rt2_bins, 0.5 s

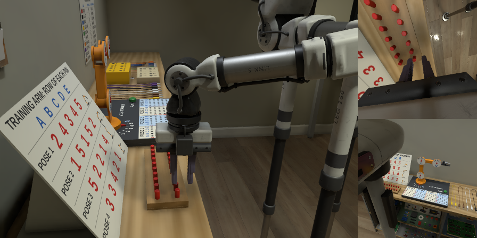R 536 251 65, 1 -1 -100, -100 6 -1, 23. Camera 610 815 430, -11 -92 -37, -99 11 1

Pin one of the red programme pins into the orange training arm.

0 131 129 123 128 129 134 201
